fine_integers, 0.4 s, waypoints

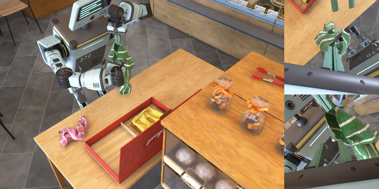R 432 -38 402, -85 51 -11, 50 74 -45, 32. L 378 52 466, 0 -1 -100, -83 -56 1, 2. Base. Camera 1579 -834 1433, -54 48 -69, 68 73 -2
43250,-3754,40206,-8118,-14690,-585,3161,37845,5199,46572,27624,-14764,17,151,0,0,0

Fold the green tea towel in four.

43250,-3748,40207,-8113,-14689,-588,3161,37843,5199,46583,27618,-14774,14,142,9,0,0
